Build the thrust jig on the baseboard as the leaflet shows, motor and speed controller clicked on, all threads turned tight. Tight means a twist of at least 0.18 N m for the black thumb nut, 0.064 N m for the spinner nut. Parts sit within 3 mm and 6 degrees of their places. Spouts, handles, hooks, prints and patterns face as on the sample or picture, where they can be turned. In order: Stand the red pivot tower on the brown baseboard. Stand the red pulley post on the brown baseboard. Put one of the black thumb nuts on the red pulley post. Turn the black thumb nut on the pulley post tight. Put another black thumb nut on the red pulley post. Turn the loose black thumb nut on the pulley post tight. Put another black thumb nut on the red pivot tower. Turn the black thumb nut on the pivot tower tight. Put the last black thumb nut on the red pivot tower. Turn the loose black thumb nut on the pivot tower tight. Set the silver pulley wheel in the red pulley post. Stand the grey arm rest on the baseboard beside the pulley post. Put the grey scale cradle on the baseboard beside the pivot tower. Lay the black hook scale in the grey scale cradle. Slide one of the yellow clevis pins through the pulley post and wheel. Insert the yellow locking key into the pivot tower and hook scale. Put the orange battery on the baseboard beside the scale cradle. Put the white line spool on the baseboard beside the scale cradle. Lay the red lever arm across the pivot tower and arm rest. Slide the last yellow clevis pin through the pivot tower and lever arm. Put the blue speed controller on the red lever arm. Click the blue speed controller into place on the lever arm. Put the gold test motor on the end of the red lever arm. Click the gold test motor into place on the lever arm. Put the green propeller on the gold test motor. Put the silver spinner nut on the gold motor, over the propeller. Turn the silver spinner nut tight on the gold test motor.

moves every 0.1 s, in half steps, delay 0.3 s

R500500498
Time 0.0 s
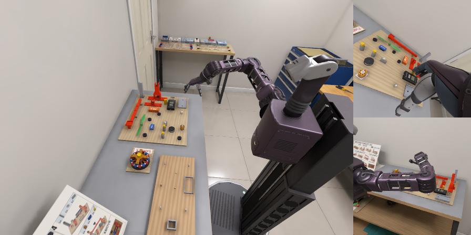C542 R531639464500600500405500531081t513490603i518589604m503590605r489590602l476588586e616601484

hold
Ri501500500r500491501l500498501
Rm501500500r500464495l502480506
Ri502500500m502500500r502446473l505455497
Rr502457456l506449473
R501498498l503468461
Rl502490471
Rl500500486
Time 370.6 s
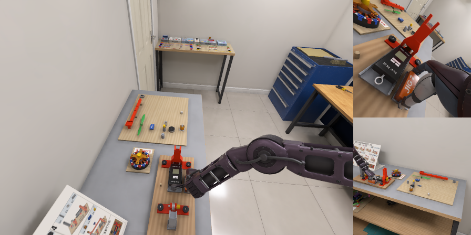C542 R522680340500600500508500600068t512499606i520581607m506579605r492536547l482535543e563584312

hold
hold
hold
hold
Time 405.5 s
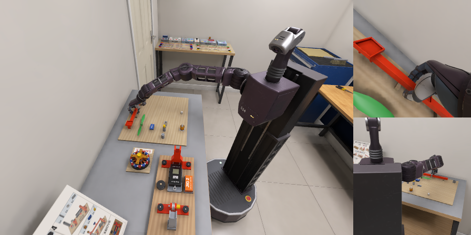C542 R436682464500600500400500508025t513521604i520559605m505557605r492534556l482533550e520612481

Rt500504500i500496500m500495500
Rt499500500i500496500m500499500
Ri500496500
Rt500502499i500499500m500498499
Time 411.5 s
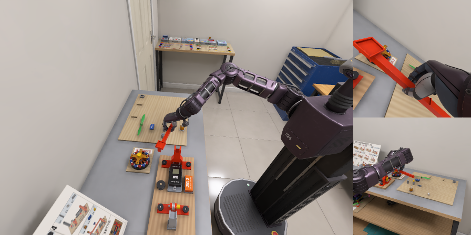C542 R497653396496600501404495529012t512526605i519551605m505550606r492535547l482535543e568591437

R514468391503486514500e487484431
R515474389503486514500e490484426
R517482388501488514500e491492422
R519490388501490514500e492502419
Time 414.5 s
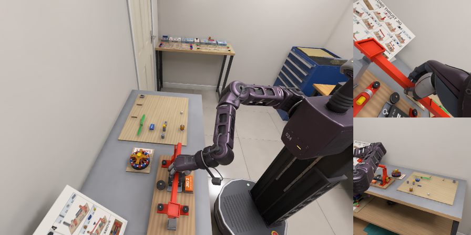C542 R506645328470595500405470502012t513526605i520551605m505550605r491536547l482535543e563590390

R508504498i499495498m500493497
R510502500
R512498499
R510498500501500498500
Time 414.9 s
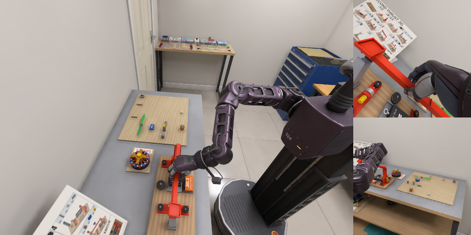C542 R506646328470595499405470501012t513526605i520551605m505550605r491536547l482535543e563591391

R506498499500500494500
R501498498499500488500
R498500499499500478500
R494500500499500469500e501504496
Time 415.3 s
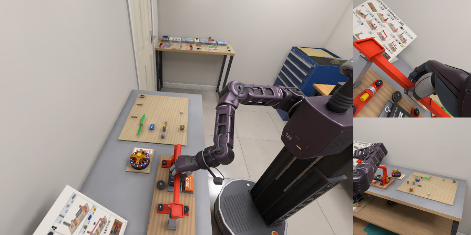C542 R507647328471596499404471501012t513526605i520551605m505550606r491536547l482535543e563591391

R492502500498500466500
R492502500498500466500
R494504500498498476500
R496504499499498488500
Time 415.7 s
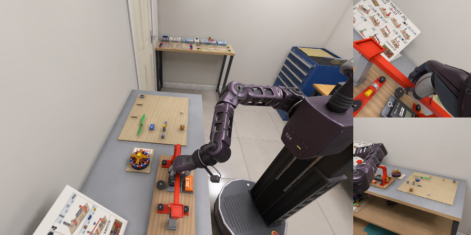C542 R507647328484599499401484501012t513526605i520551605m505550606r491536547l482535543e562592391

R498502499499500496500
hold
hold
hold
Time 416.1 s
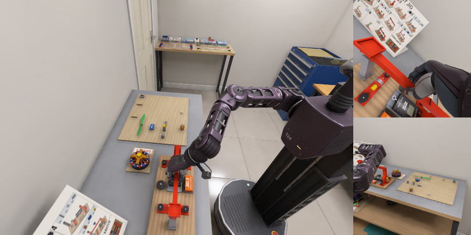C542 R506648328501600497400501500012t513526605i520551605m505550606r491536547l482535543e562594389

hold
hold
hold
hold
hold
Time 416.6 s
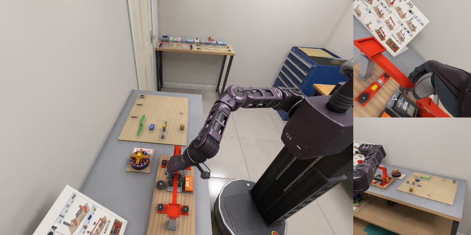C542 R505648328502600497400502501012t513526605i520551605m505550606r491536547l482535543e563595388

hold
R504502499504500499500
R504504499506502499500
R504508499506502499500
R504508499
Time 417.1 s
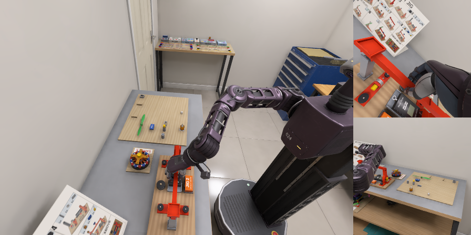C542 R505648328502600497400502501012t513526605i520551605m505550606r491536547l482535543e563595388

R504508499
R502506501
R502506501
R502508501
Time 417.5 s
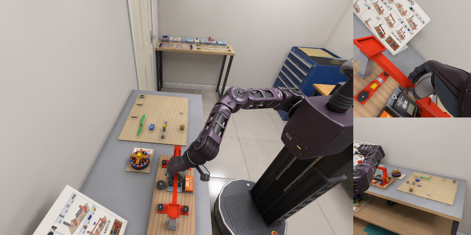C542 R505650329503600500400503502012t513526605i520551605m505550606r491536547l482535543e563595387

hold
hold
hold
Rt500509497i499496499m500494497
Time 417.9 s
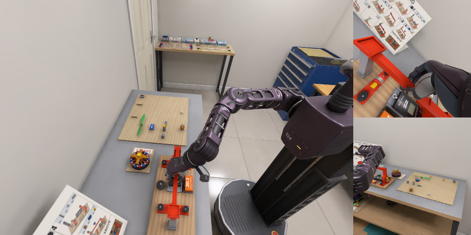C542 R505651329503600500400503502012t513526605i520551605m505550606r491536547l482535543e563596387

Rt500503499i500499500m500498499
Rt500499500i500501500m500501500
Rt500497500i500503500m500503500
Rt500495500i500505500m500505500
Rt500493500i500509500m500509500r500498502l500500502
Rt500495500i500505500m500507500r500499503l500499503
Rm500504500r500499506l501498505
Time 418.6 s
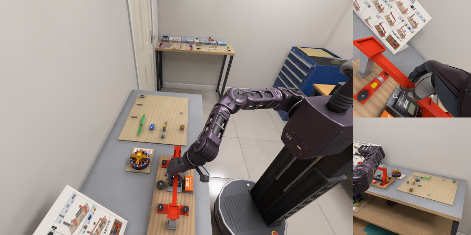C542 R506651329503600500400503502016t513524605i520553605m505553606r491536547l482535543e563596387

Rr500499504l500499503
Rr500500503l500500503
Rr500500502l500500501
Rl501500501
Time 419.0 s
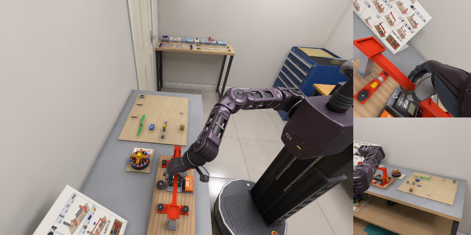C542 R505652329503600500400503502029t513519605i520560605m505560606r491534552l482533547e563596387

Rt500501500l501500501
Rr500500501
Rl500500501
hold
R502488500t500499500i500501501
R504470499
R504458507500498500500
R505458521500496500500e499468529
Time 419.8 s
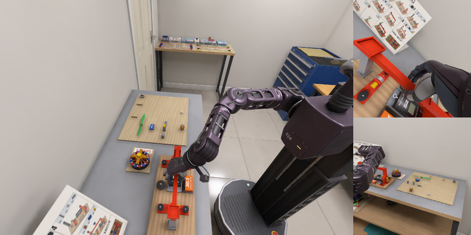C542 R506652329503600500400503502028t513519605i520559605m505560606r491534555l482533550e563596387

R502466549498492499500e495468561
R500474581496488499500e491474595
R495484604498486499500e493486613
R491490614498486499500e501492617
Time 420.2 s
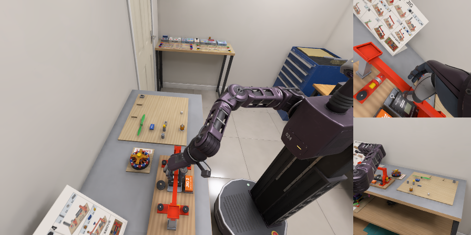C542 R506645330503600500400503500029t513518605i520560606m505560606r491534555l482533550e563592389

R488498614498486499500e507498610
R485504611498488500500e513502602
R480510610500490500500
R479516606500490500500
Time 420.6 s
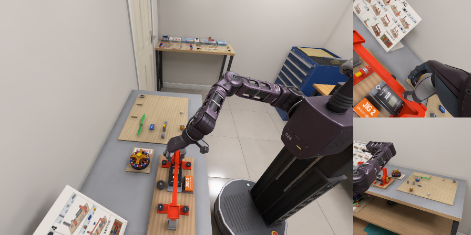C542 R505641349503600498400503492029t513518605i520560606m505560606r491534555l482533550e562589410

R477524607500490500500
R477528607500490502500
R479534606500490502500
R479536604500490502500e522522554
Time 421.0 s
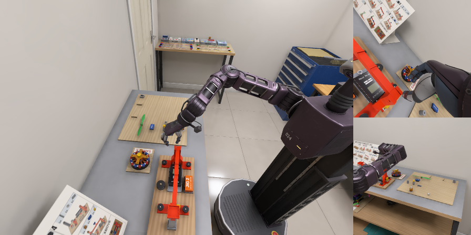C542 R501643371504600498401503484029t513518605i520560606m505560606r491534555l482533550e565590428

R480540602502488501500e522526548
R480542602503488503500e521528542
R484546601503486503500
R484548601501484504500
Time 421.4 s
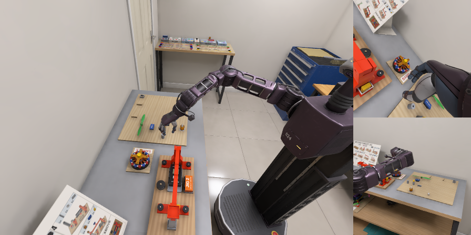C542 R496650392503600498403502477029t513518605i520560606m505560606r491534555l482533550e569596441

R486550598501482504500
R489552596501482504500
R491550579503484503500
R497544552502488501500
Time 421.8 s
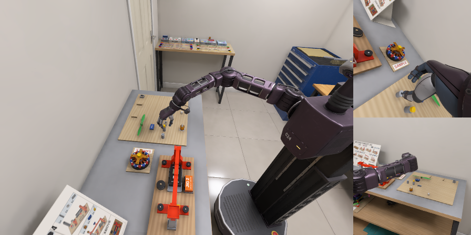C542 R492659412501600499405501468029t513518605i520560606m505560606r491534555l482533550e573603449

R500532525
hold
hold
hold
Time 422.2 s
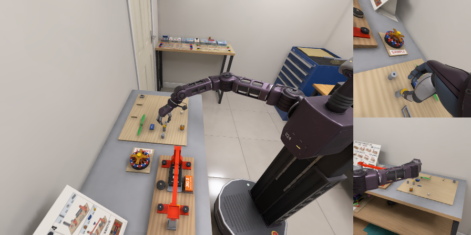C542 R490669428500600500409500458029t513518605i520560606m505560606r491534555l482533550e574611451

R502498500
hold
hold
hold
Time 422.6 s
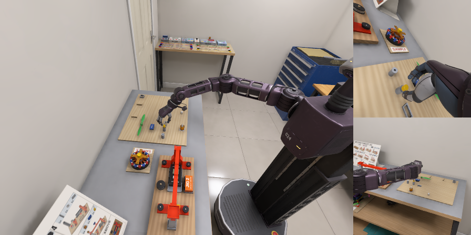C542 R490671429500600500410500457029t513518605i520560606m505560606r491534555l482533550e574613451

hold
hold
R503496495
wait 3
R500510500
R499524502
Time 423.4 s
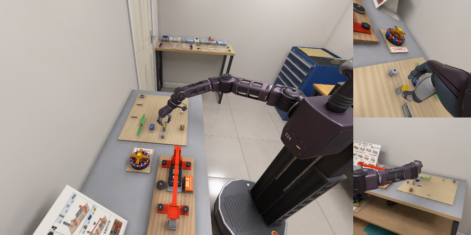C542 R489671429500600500410500457029t513518605i520560606m505560606r491534555l482533550e574613451

R498532500
R500528500
R501516498
hold
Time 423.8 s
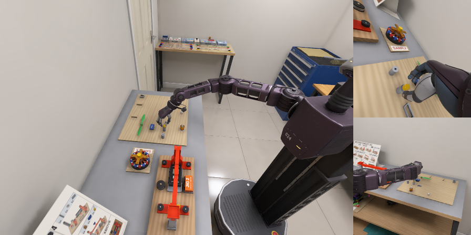C542 R489674430500600500410500457029t513518605i520560606m505560606r491534555l482533550e574614450

hold
hold
Rt500506500i500492500m500494500
hold
Rt500506500i500492499m500494500
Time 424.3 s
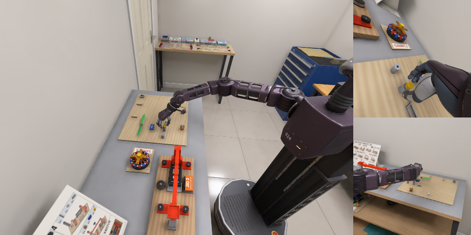C542 R489677430500600500410500457029t513518605i520560606m505560606r491534555l482533550e573617448

Rt500505500i500492499m500494500
Rt500505500i500493500m500494500
Rt500505500i500494500m500494500
Rt500501500i500494500
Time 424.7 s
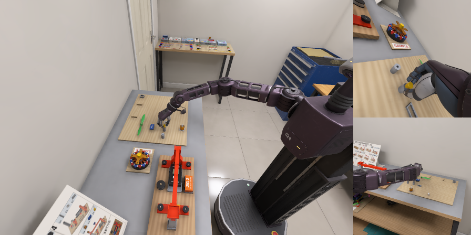C542 R489677430500600500410500457016t513524605i520552606m505554606r491534555l482533550e573617448

Rt500505498i499497498m500497498
Rt501510497i499496498m500495497r500500499l501500499
Rt501515495i498496497m500494496r500500498l501500498
Rt501513496i499495498
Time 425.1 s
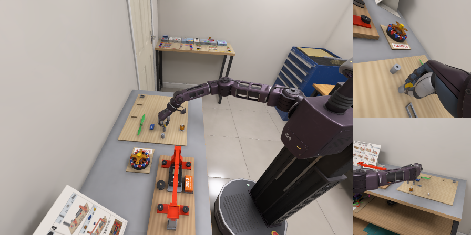C542 R489677430500600500410500457009t513526605i521546607m505550607r491534555l482533550e573617448

Rr500500498l501500498
Rr500500498l501500498
Rr500500498
Rr500500498l500500498
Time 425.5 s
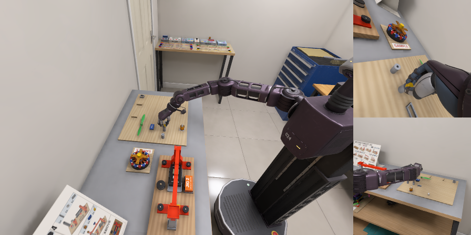C542 R489677430500600500410500457007t513528604i520546605m506550605r491534553l482533548e573617449

R501494498
R501478498r500500498l500500498
R503458497
R505446497500498502500r500501498l500501498e503468514
R508446490503496503500e508462515
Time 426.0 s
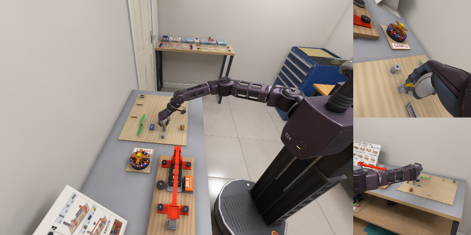C542 R489677430500600500410500457007t513528604i520546605m506550605r492534551l482533545e573617448

R517450471512492507500e511458520
R529452451522488513500r500501498l500501499
R538454439527484518500
R543456440530482519500
